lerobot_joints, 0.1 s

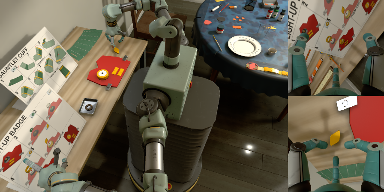R joints 102 62 -104 98 127 -103 25, 481 -387 865, -1 0 -100, 74 68 0, 47, tips 0 -32 133, 28 16 132, -27 16 133. L joints 71 115 -70 114 -76 50 -147, 370 535 986, 71 -22 -66, -49 -84 -24, 142, tips 0 82 147, 71 -41 147, -71 -41 147. Torso joints 266. Base. Camera -113 730 1876, 21 -59 -78, -95 -32 -1
{"right_j1.pos": 101.6, "right_j2.pos": 61.6, "right_j3.pos": -104.4, "right_j4.pos": 98.0, "right_j5.pos": 127.1, "right_j6.pos": -102.9, "right_j7.pos": 25.2, "right_grip.pos": 33, "right_thumb_x.pos": 0.0, "right_thumb_y.pos": -31.5, "right_thumb_z.pos": 132.5, "right_index_x.pos": 27.8, "right_index_y.pos": 15.5, "right_index_z.pos": 132.4, "right_middle_x.pos": -27.4, "right_middle_y.pos": 15.6, "right_middle_z.pos": 132.6, "left_j1.pos": 71.0, "left_j2.pos": 115.3, "left_j3.pos": -70.0, "left_j4.pos": 114.2, "left_j5.pos": -76.1, "left_j6.pos": 50.4, "left_j7.pos": -147.4, "left_grip.pos": 100, "left_thumb_x.pos": 0.0, "left_thumb_y.pos": 82.0, "left_thumb_z.pos": 146.6, "left_index_x.pos": 71.1, "left_index_y.pos": -41.0, "left_index_z.pos": 146.5, "left_middle_x.pos": -71.1, "left_middle_y.pos": -41.1, "left_middle_z.pos": 146.5, "t1.pos": 266.3, "forward.pos": 0.0, "left.pos": 0.0, "turn_left.pos": 0.0}

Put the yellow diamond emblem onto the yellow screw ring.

{"right_j1.pos": 98.8, "right_j2.pos": 61.6, "right_j3.pos": -104.2, "right_j4.pos": 98.1, "right_j5.pos": 124.1, "right_j6.pos": -100.0, "right_j7.pos": 24.2, "right_grip.pos": 33, "right_thumb_x.pos": 0.0, "right_thumb_y.pos": -31.7, "right_thumb_z.pos": 132.6, "right_index_x.pos": 28.1, "right_index_y.pos": 15.6, "right_index_z.pos": 132.6, "right_middle_x.pos": -27.5, "right_middle_y.pos": 16.1, "right_middle_z.pos": 132.5, "left_j1.pos": 71.0, "left_j2.pos": 115.3, "left_j3.pos": -70.0, "left_j4.pos": 114.2, "left_j5.pos": -76.1, "left_j6.pos": 50.4, "left_j7.pos": -147.4, "left_grip.pos": 100, "left_thumb_x.pos": 0.0, "left_thumb_y.pos": 82.0, "left_thumb_z.pos": 146.6, "left_index_x.pos": 71.1, "left_index_y.pos": -41.0, "left_index_z.pos": 146.5, "left_middle_x.pos": -71.1, "left_middle_y.pos": -41.1, "left_middle_z.pos": 146.5, "t1.pos": 266.3, "forward.pos": 0.0, "left.pos": -0.1, "turn_left.pos": 0.0}
